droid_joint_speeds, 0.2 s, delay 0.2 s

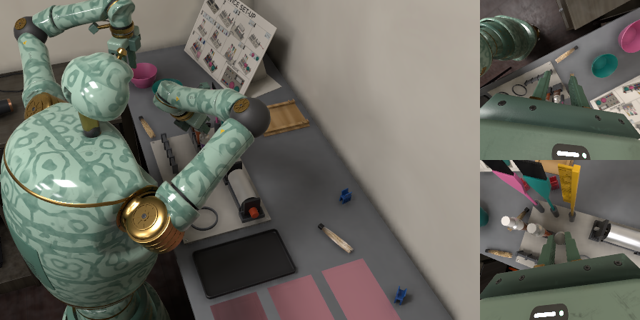R joints 125 2 -103 110 -129 90 -103, 449 66 160, 52 7 -85, 14 -99 0, 20. L joints 140 70 -101 118 -117 136 118, 383 333 263, 0 0 -100, 87 48 0, 36. Torso joints 272. Base. Camera -234 -864 1160, 47 53 -70, 75 -66 0

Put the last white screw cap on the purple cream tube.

[-0.05, -0.02, -0.04, -0.04, -0.03, -0.04, 0.01, 0.91, -0.01, -0.01, -0.01, -0.02, 0.00, -0.01, -0.01, 0.68, 0.000, 0.000, 0.000, 0.00]
